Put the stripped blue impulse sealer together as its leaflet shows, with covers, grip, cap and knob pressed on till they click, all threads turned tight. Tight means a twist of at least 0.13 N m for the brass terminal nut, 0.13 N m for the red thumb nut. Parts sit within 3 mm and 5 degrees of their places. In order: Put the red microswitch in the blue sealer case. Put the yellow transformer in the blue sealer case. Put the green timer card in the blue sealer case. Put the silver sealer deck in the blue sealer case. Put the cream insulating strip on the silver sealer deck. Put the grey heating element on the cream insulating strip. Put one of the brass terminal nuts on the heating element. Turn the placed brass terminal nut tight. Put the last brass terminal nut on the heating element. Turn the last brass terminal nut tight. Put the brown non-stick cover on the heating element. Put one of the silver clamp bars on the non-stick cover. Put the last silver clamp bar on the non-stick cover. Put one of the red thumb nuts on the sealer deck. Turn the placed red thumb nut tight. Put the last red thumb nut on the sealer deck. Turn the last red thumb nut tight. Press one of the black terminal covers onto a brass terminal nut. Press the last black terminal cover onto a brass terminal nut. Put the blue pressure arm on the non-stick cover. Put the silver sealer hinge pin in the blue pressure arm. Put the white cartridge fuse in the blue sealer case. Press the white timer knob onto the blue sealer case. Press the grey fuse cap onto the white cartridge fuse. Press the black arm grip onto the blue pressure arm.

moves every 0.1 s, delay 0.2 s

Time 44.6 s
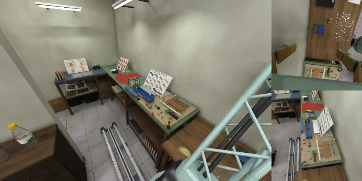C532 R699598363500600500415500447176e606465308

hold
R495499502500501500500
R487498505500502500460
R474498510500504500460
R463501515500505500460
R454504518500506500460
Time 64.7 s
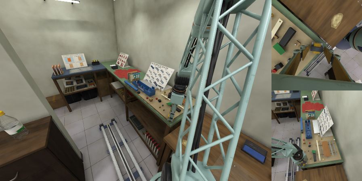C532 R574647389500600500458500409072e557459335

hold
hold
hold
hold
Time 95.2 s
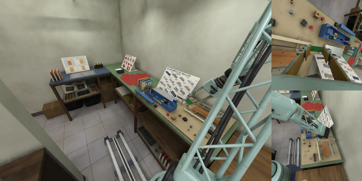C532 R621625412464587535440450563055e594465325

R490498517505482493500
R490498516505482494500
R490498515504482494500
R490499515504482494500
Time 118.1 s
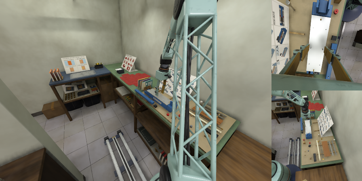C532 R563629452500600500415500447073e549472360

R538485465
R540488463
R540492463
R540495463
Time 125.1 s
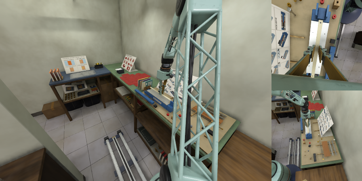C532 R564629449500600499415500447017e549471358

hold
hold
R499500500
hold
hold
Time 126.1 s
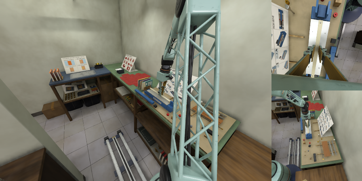C532 R564632449500600500415500447017e550472359

R500507500
R500507500
hold
R499504501
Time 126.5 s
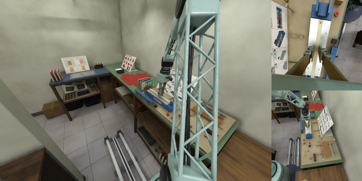C532 R564635449499600502416500446017e550472360

hold
hold
R500502500499500500510
R500502500499500500507
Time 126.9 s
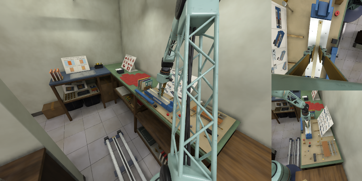C532 R564636449499600501416500446017e550473361

hold
hold
R500501501
hold
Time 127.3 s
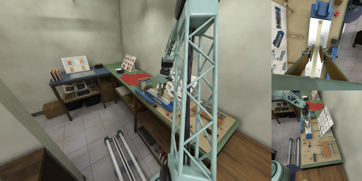C532 R564636449499600500416500446027e550473361

hold
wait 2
R502492499
R505482496
R515471488
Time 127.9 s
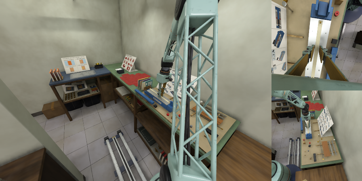C532 R564636449500600500416500446024e550473361

R525469481500500500497
R535472474500500500497
R541478470499500500497
R545485467
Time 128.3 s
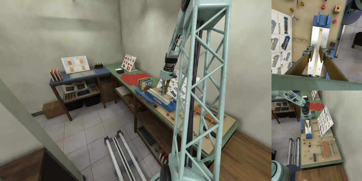C532 R571625443500600501416500446024e552468353

R546490466
R546494465
R547497465
R547500465
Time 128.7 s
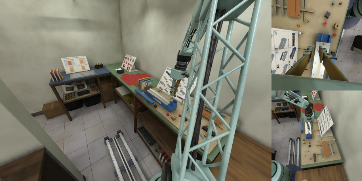C532 R587619432499600501416500446021e559463342

R547502465
R546504465
R546507465499501498500
R546511465
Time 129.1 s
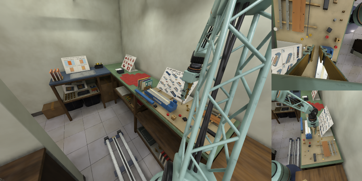C532 R608619415498600501416499446021e567460333

R546514465
R545517467
R544521468
R542526469
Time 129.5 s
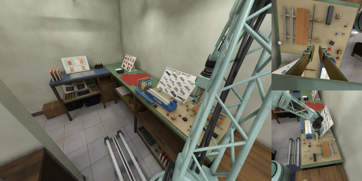C532 R625622403498600502415499447021e576460328

R539531471
R531536477
R523536483
R513531490
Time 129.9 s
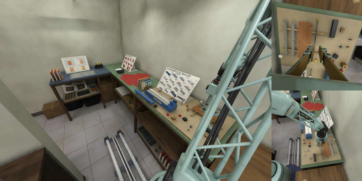C532 R643634389498600501415499447021e588464327

R506522496
R502513499
R501508500
hold
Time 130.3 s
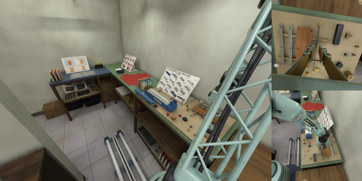C532 R648645385499600501415499447021e597469331

hold
hold
hold
hold
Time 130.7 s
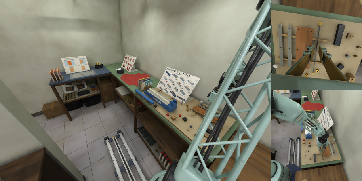C532 R648647385500600500415500447021e597470332

R500506500500500500491
R501512500
R501513500
R500508500
R500503500
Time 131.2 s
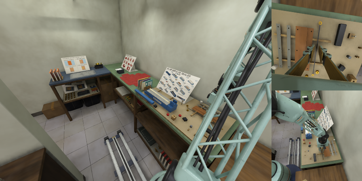C532 R648650385500600500415500447021e598471333

hold
hold
R500500500500500500488
R500500500
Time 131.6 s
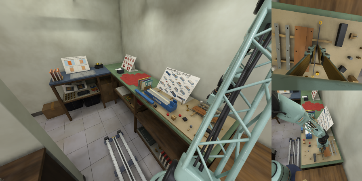C532 R648651385500600500415500447012e600472334

hold
hold
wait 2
R499491501
R498481502
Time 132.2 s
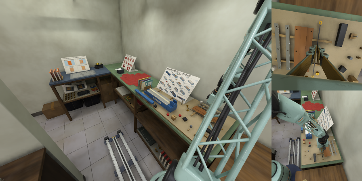C532 R648651385500600500415500447003e600472334

R492468506
R486463510
R477460517
R471463522
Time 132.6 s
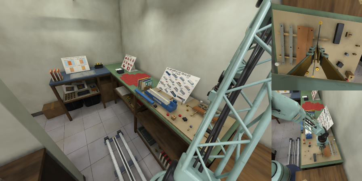C532 R646642387500600501415501447003e595468331

R465468527
R462473529
R459477530
R459481531
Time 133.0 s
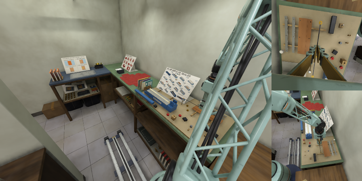C532 R634627396501600500415501447003e582462328

R458484532
R457487532
R456490533
R456492533
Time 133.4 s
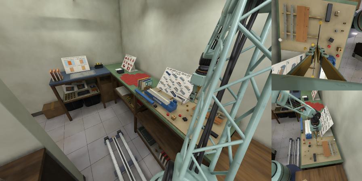C532 R617619409502600499415501447003e572460329

R456496533
R455498534
R455501534
R455503534
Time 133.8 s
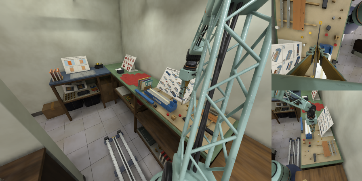C532 R599616422501600499415501447003e564460334

R456506533
R457510533
R458515532
R460520530
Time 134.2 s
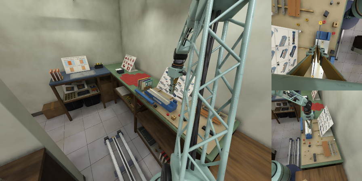C532 R581617436501600499415501447003e556463343

R467525525
R476527519
R487524511
R494518505
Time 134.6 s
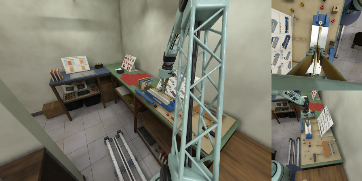C532 R566625447501600499415500447003e550468354

R498511501
R500506500
R500504500
hold
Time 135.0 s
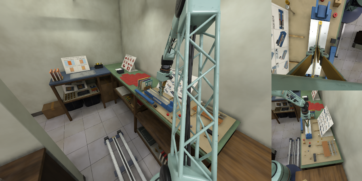C532 R563632449500600500415500447003e549472359

hold
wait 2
R501502500
R501505500
R501507500
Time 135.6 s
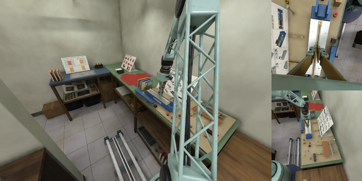C532 R563633449500600500415500447003e550472359

R500507499
R500506499
R500506500
hold
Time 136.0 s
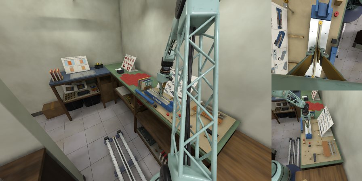C532 R564635449500600500415500447003e550473360

hold
R500502500
R500498500
R500495500
